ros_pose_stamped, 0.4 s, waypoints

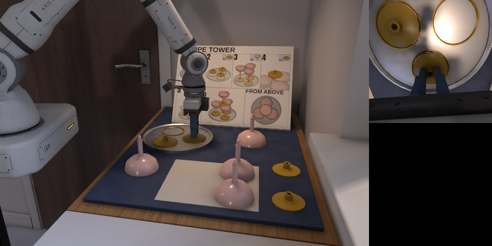R 552 167 41, 0 0 -100, 14 99 0, 15. Camera 582 -761 422, -6 93 -35, 100 6 -2
pose: {position: {x: 0.5518, y: 0.1675, z: 0.0405}, orientation: {x: -0.072, y: -0.997, z: 0.000, w: 0.001}}
gripper: {position: 0.0152}

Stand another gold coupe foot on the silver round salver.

pose: {position: {x: 0.5521, y: 0.1674, z: 0.0385}, orientation: {x: -0.072, y: -0.997, z: -0.004, w: -0.001}}
gripper: {position: 0.0271}
